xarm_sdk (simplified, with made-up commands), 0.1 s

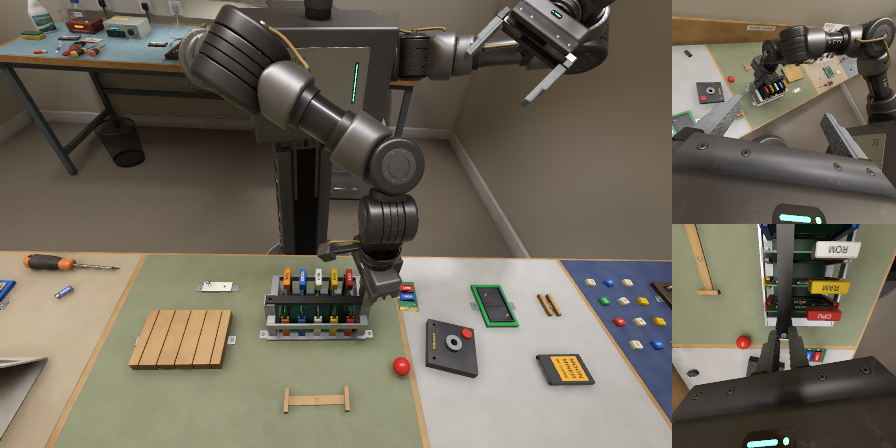R 591 -34 120, 0 0 -100, -100 2 0, 14. L 452 199 472, 26 -77 -58, -79 -51 33, 110. Base. Camera 873 -222 639, -66 26 -71, 29 95 7
right.set_servo_cartesian([590.7, -34.1, 119.6, -179.9, 0.0, -90.9])
right.set_gripper_position(105)
left.set_servo_cartesian([451.5, 198.7, 471.6, 150.3, -48.0, -34.1])
left.set_gripper_position(850)
base.move(0.0, 0.0, 0.0)

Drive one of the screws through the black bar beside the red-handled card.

right.set_servo_cartesian([590.7, -34.8, 119.4, -180.0, 0.0, -59.4])
left.set_servo_cartesian([451.8, 198.7, 471.4, 150.3, -48.0, -34.1])
base.move(0.1, 0.0, 0.0)
